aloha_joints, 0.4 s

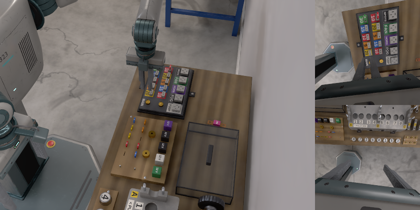R joints 126 70 -89 128 -58 109 -117, 382 -365 316, 0 0 -100, 0 -100 0, 128. L joints 99 48 -106 130 -91 79 -3, 465 215 60, 0 0 -100, 99 11 0, 17. Torso joints 666. Camera 798 -664 1085, -20 60 -77, 95 32 0
[1.727, 0.837, -1.847, 2.263, -1.595, 1.382, -0.046, 0.13, 2.208, 1.222, -1.561, 2.227, -1.007, 1.902, -2.038, 1.00, 0.666]

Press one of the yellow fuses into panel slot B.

[1.686, 0.526, -1.798, 2.183, -1.588, 1.372, 0.187, 0.13, 2.206, 1.224, -1.562, 2.230, -1.008, 1.899, -2.038, 1.00, 0.667]
